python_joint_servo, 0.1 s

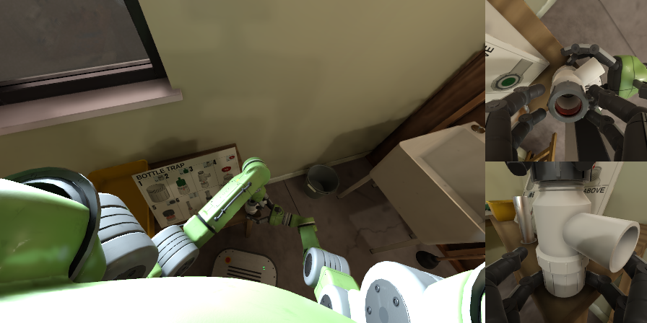R joints 7 -9 27 24 -123 98 102, 367 16 829, 19 97 -14, 98 -19 1, 98, tips 19 -56 146, 18 58 146, -18 29 144, -18 -35 147. L joints -32 -42 84 53 38 -116 145, 364 24 937, 0 1 -100, -26 -97 -1, 54, tips 19 35 146, 18 -34 146, -18 -35 147, -18 36 146. Torso joints 842. Base. Camera 99 13 1674, 52 10 -85, 19 -98 0
right.servo_j([0.126, -0.153, 0.475, 0.418, -2.139, 1.711, 1.787])
right.gripper.move(0.098)
right.move_thumb(0.019, -0.056, 0.146)
right.move_index(0.018, 0.058, 0.146)
right.move_middle(-0.018, 0.029, 0.144)
right.move_ring(-0.018, -0.035, 0.147)
left.servo_j([-0.552, -0.741, 1.468, 0.917, 0.670, -2.023, 2.536])
left.gripper.move(0.054)
left.move_thumb(0.019, 0.035, 0.146)
left.move_index(0.018, -0.034, 0.146)
left.move_middle(-0.018, -0.035, 0.147)
left.move_ring(-0.018, 0.036, 0.146)
torso.move(0.842)
base.move(0.000, 0.000, 0.000)

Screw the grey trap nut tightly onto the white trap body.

right.servo_j([0.126, -0.151, 0.473, 0.416, -2.139, 1.711, 1.788])
right.move_thumb(0.019, -0.057, 0.146)
right.move_middle(-0.018, -0.017, 0.121)
right.move_ring(-0.018, 0.016, 0.123)
left.servo_j([-0.551, -0.742, 1.467, 0.922, 0.675, -2.020, 2.524])
left.gripper.move(0.041)
left.move_thumb(0.019, 0.027, 0.147)
left.move_index(0.018, -0.025, 0.147)
left.move_middle(-0.018, -0.026, 0.147)
left.move_ring(-0.018, 0.027, 0.147)
